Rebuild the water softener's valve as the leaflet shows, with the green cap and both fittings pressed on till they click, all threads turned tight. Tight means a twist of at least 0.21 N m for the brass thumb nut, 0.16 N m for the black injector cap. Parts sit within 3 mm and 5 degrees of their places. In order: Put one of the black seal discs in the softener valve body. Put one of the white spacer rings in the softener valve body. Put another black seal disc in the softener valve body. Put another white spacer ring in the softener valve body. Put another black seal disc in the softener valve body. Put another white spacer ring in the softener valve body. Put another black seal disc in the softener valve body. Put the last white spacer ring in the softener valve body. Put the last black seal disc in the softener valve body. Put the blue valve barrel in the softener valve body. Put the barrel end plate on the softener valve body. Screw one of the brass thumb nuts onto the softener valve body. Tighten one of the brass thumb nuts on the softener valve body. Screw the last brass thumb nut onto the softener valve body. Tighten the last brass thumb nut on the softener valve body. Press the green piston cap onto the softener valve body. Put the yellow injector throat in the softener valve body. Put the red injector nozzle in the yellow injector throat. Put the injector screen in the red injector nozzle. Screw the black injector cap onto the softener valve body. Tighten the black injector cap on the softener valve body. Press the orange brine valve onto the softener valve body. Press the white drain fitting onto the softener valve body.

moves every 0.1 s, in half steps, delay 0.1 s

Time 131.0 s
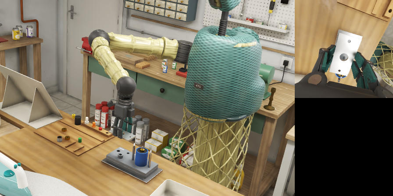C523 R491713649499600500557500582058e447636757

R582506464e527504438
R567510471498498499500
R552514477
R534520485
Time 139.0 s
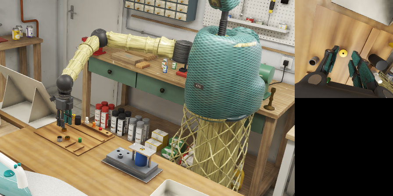C523 R409742715500600500556500583040e440652827

hold
hold
hold
R501520498
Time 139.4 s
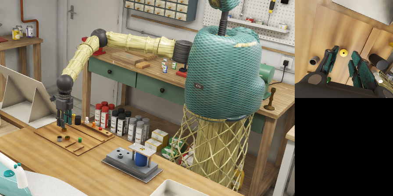C523 R409742715500600500556500583040e440651826

R500540497
R500542497
R501528498e498514496
R503514502e500510500
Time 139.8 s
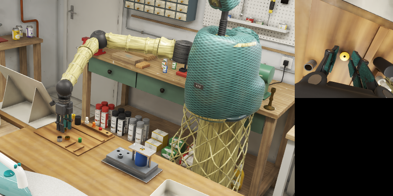C523 R409749714500600500556500583040e440653824

Re500504500
R501498498
R501500498500500500480
hold
hold
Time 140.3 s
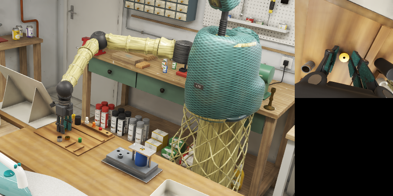C523 R409751714500600500556500583040e440655824

hold
R501496498
R501482498
R501466498500500500496
